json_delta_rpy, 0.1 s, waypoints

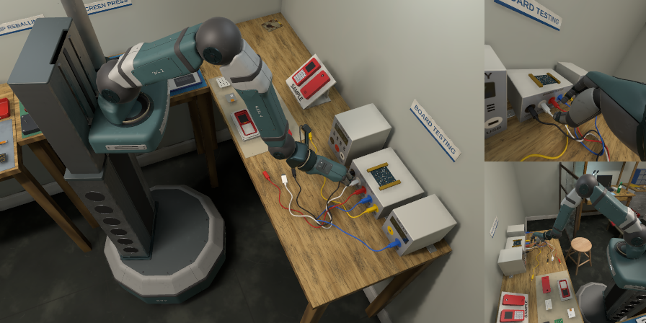R 676 -137 896, 47 19 -86, 73 -62 27, 13, tips 15 27 124, 15 67 125, 7 43 74. Base. Camera 394 -763 1908, -1 56 -83, 100 -1 -2

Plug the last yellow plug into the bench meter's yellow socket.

{"arm": {"position": {"x": -40.9, "y": 127.5, "z": -9.5}, "rotation": {"roll": -8.6, "pitch": 10.3, "yaw": 19.2}, "thumb": {"thumb_x": 0.1, "thumb_y": -0.3, "thumb_z": 0.0}, "index": {"index_x": -0.6, "index_y": 0.2, "index_z": 0.0}, "middle": {"middle_x": 0.0, "middle_y": -0.1, "middle_z": 0.0}}}
